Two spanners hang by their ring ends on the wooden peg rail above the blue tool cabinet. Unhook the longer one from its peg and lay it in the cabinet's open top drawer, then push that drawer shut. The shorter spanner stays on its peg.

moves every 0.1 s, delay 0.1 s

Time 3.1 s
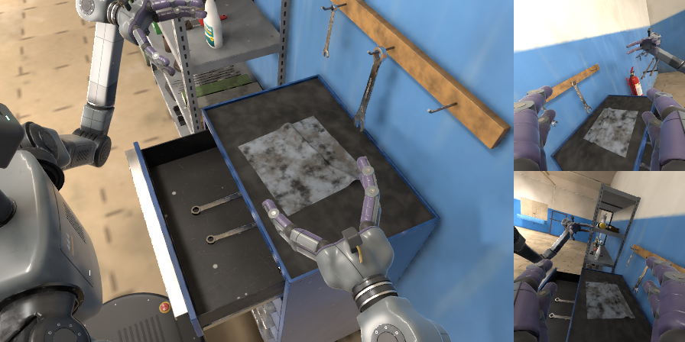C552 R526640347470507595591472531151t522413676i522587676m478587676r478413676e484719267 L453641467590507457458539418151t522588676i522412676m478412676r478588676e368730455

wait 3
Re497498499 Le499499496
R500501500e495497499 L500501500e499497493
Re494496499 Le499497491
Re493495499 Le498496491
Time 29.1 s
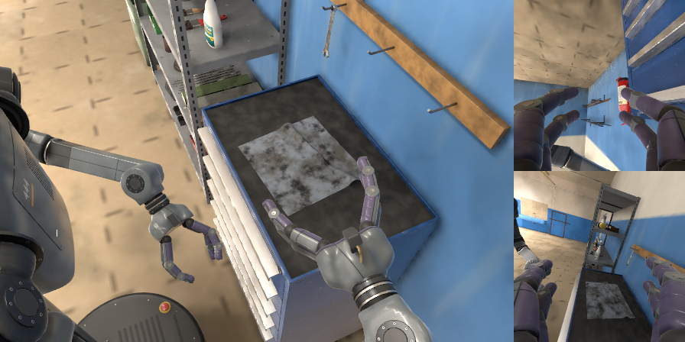C552 R526640347470507595591472531151t522413676i522587676m478587676r478413676e462696264 L463736358556557440573500568069t522544676i522456676m478456676r478545676e326691431

done
